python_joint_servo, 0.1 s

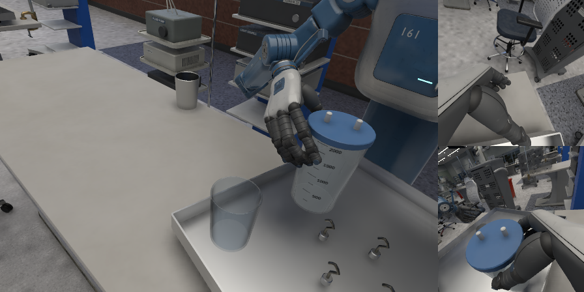R joints 16 37 -22 138 57 -68 60, 522 -27 204, -18 75 -63, 98 21 -2, 122, tips 23 -7 177, 30 139 180, 7 132 178, -18 133 172, -39 134 152. L joints 18 49 -11 105 27 -81 129, 792 533 100, 69 -33 -65, -2 -90 43, 136, tips 21 15 175, 30 -148 177, 6 -149 178, -18 -150 173, -40 -147 146. Torso joints 438. Camera 1074 184 547, -58 -57 -58, -74 66 9
right.servo_j([0.271, 0.639, -0.377, 2.406, 0.996, -1.187, 1.047])
right.gripper.move(0.122)
right.move_thumb(0.023, -0.007, 0.177)
right.move_index(0.030, 0.139, 0.180)
right.move_middle(0.007, 0.132, 0.178)
right.move_ring(-0.018, 0.133, 0.172)
right.move_little(-0.039, 0.134, 0.152)
left.servo_j([0.317, 0.858, -0.187, 1.830, 0.464, -1.405, 2.256])
left.gripper.move(0.136)
left.move_thumb(0.021, 0.015, 0.175)
left.move_index(0.030, -0.148, 0.177)
left.move_middle(0.006, -0.149, 0.178)
left.move_ring(-0.018, -0.150, 0.173)
left.move_little(-0.040, -0.147, 0.146)
torso.move(0.438)

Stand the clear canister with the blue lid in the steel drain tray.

right.servo_j([0.275, 0.636, -0.382, 2.404, 0.988, -1.194, 1.052])
right.gripper.move(0.107)
right.move_thumb(0.022, 0.001, 0.178)
right.move_index(0.029, 0.137, 0.180)
right.move_middle(0.007, 0.126, 0.178)
right.move_little(-0.039, 0.135, 0.153)
left.servo_j([0.318, 0.857, -0.188, 1.829, 0.464, -1.406, 2.256])
